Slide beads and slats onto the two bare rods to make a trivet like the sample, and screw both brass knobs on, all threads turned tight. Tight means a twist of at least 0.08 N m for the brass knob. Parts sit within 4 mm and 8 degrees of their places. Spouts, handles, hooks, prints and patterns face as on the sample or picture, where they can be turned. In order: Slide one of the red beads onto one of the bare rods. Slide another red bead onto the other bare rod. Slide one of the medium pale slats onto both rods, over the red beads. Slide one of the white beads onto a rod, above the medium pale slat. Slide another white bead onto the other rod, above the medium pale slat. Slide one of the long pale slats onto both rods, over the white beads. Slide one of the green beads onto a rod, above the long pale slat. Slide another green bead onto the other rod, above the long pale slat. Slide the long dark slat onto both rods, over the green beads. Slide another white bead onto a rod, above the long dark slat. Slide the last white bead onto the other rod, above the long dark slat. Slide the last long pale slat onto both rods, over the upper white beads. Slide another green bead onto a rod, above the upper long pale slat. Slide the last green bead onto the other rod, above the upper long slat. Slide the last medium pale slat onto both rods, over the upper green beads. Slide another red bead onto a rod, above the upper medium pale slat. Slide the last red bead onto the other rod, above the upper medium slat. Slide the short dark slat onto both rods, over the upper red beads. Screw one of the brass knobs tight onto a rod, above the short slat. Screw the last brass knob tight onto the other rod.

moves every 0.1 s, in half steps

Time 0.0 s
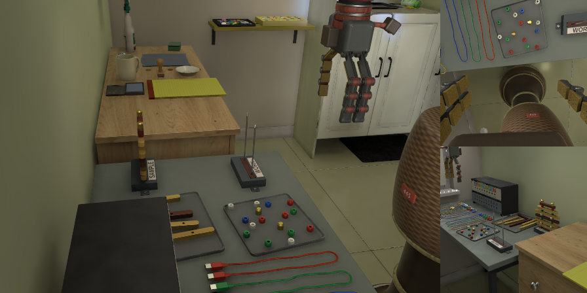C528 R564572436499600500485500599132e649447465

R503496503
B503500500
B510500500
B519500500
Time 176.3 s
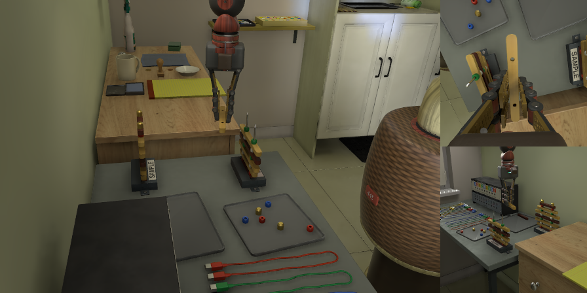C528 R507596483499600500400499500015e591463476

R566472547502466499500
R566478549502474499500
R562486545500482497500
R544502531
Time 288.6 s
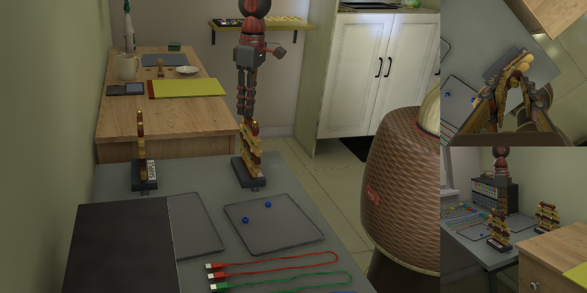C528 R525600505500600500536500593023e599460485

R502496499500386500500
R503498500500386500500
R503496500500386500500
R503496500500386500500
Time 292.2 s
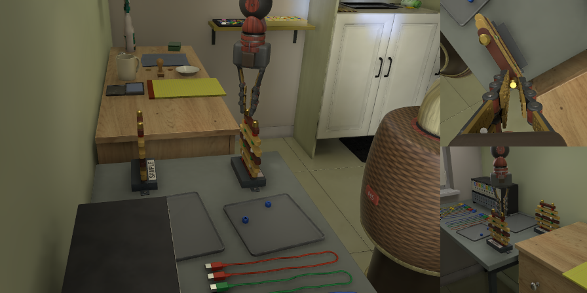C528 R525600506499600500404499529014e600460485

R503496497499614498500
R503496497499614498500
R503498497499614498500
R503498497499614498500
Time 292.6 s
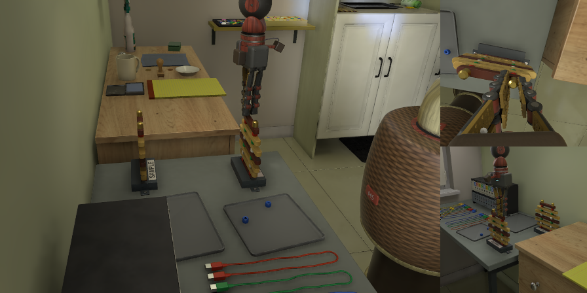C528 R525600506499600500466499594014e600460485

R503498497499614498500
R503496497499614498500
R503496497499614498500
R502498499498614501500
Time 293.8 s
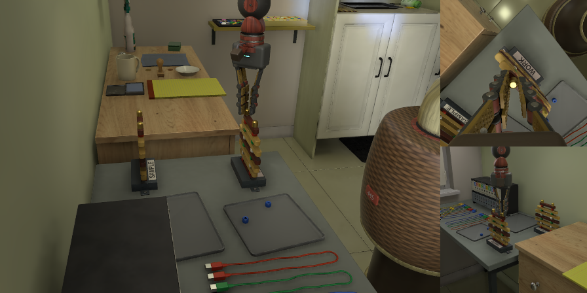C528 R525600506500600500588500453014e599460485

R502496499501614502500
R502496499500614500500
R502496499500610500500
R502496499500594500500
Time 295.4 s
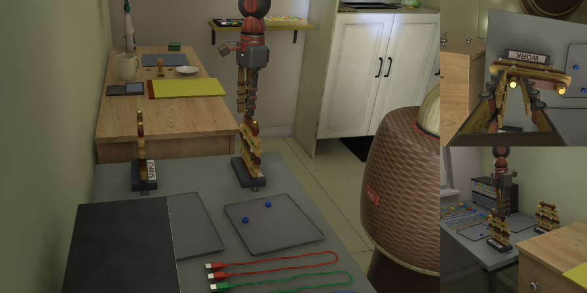C528 R525600506500600500547500412023e599460485

R502496499500402500500
R502496499500402500500
R502496499498402501500
R502498499498402501500
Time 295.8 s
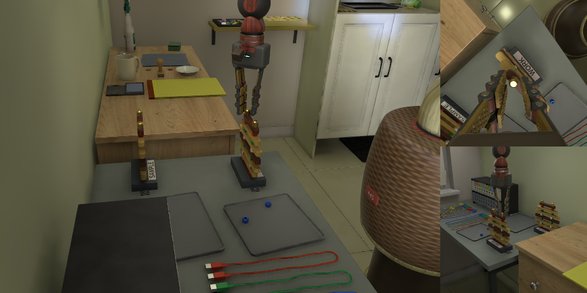C528 R525600505500600499594500465023e599460485

R503496500500402500500
R503496500500400500500
R502496499500400500500
R503498497498402501500
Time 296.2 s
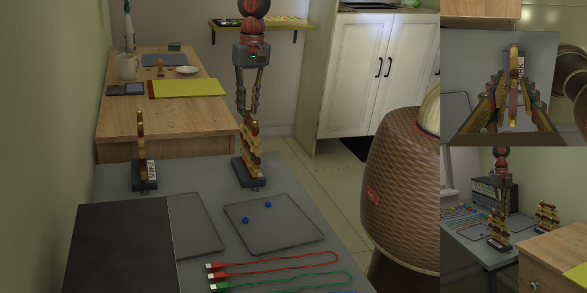C528 R525600505500600500593500536023e599460485

R503498497498406501500
R503496500500418500500
R503496500501436502500
R502496499500464500500
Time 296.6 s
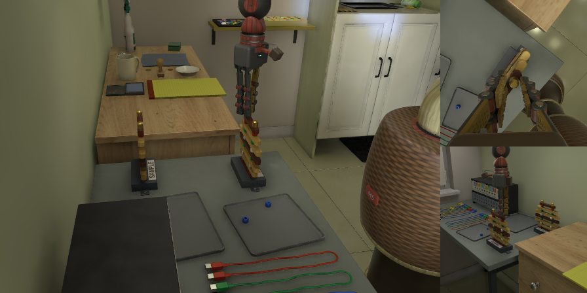C528 R525600505499600500561500579023e599460485

R502496499500488500500
hold
R503498500500500500478
hold
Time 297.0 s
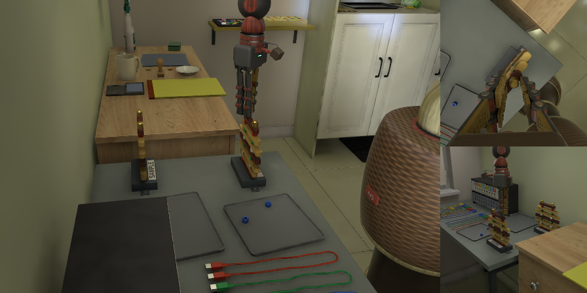C528 R525600506500600500559500581023e599460485

hold
hold
hold
hold
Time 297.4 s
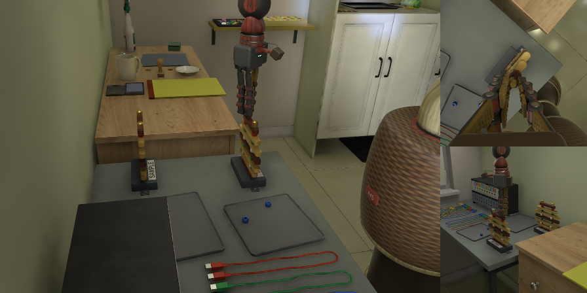C528 R525600506500600500559500581014e599460485

hold
hold
R503496497
hold
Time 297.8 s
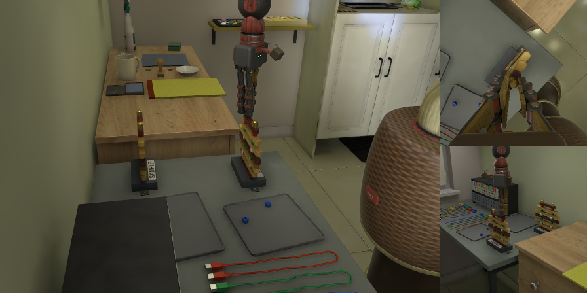C528 R525600506500600500559500581014e599460485

hold
hold
R502496499500528500500
R502496499500558500500
R502496499500586500500
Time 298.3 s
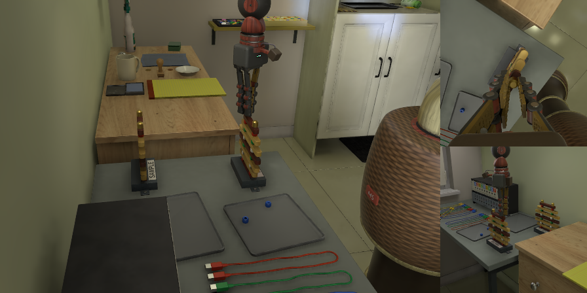C528 R525600506500600500570500572013e599460485

R502496499501602502500
R502496499501604502500
R503496497500596500500
R503496500500576500500
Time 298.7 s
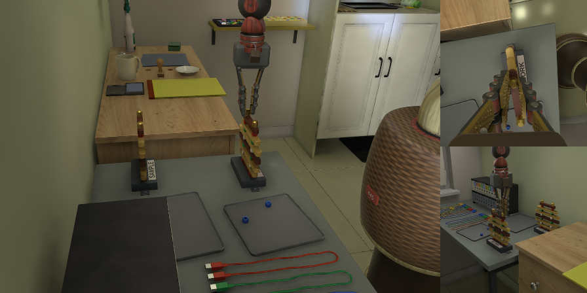C528 R525600505500600500600500500013e599460485

R503496500500554500500
R502496499500538500500
R502496499500530500500
R502496499500522500500
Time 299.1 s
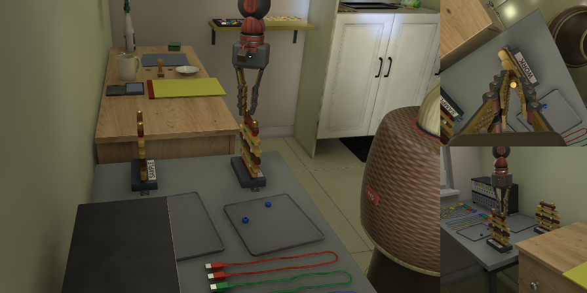C528 R525600506500600500595500469013e599460485

R503496497500516500500
R502496499500498500500
hold
hold
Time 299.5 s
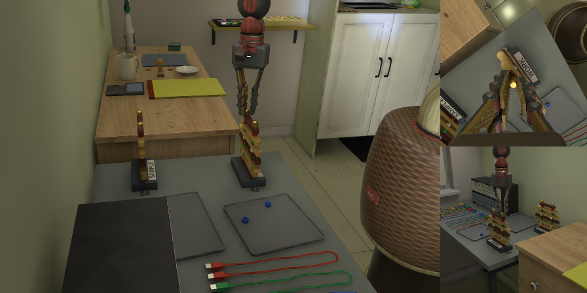C528 R525600506500600500594500466013e599460485

hold
hold
R503496500500510500500
R503496500500520500500
R502496499501522502500
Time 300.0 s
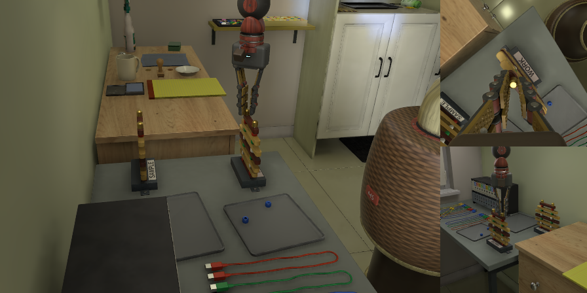C528 R525601506500600499592500460013e599460485

R502496499501516502500
R502496499500510500500
hold
hold
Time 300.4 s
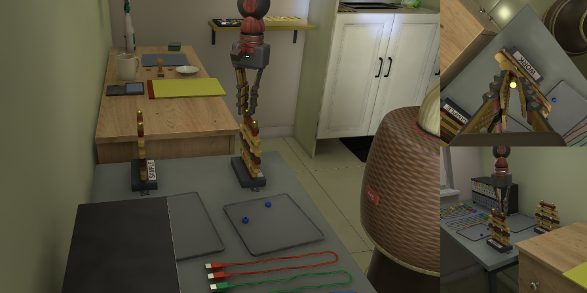C528 R525601506500600499588500453013e599460485

hold
R504496499501500502513
hold
hold
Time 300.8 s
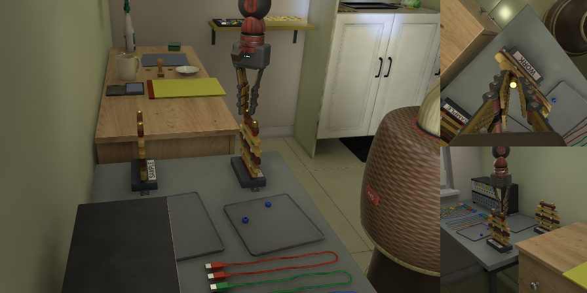C528 R525600506500600500588500453013e599460485

hold
hold
hold
R502496499
hold
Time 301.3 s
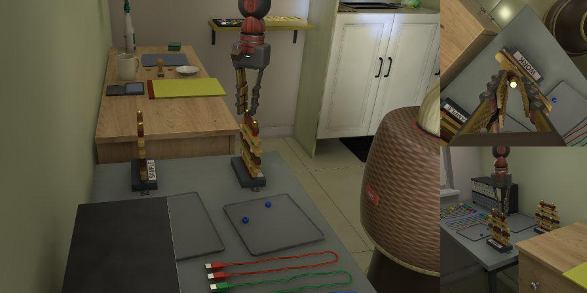C528 R525600506500600500588500453020e599460485

hold
hold
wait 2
R502488499500500500540
R503474500500500500540
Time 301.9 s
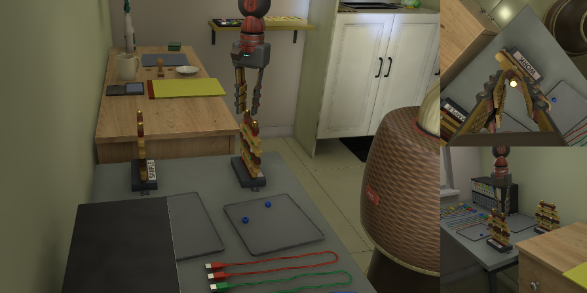C528 R525600506500600500588500453026e599460485

R504452499500500500540
R509432498500500500540
R516414495500500500540
R523408494500500500540
